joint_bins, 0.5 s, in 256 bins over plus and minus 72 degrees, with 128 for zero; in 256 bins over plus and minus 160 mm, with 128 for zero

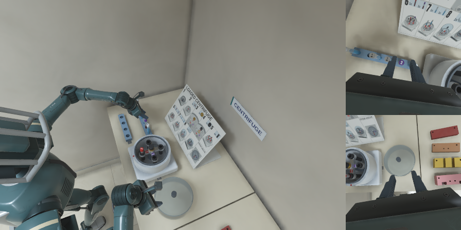R joints 103 71 -78 133 -97 90 62, 409 -263 250, 50 0 -87, -1 -100 0, 43. L joints 83 49 -80 95 -114 71 41, 600 239 148, 52 -6 -85, -11 -99 0, 36. Torso joints 345. Base. Camera 300 -518 1050, 37 55 -75, 85 -52 3

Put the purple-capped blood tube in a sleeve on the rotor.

128 128 128 128 128 128 128 99 127 128 128 127 127 127 128 84 128 128 128 128
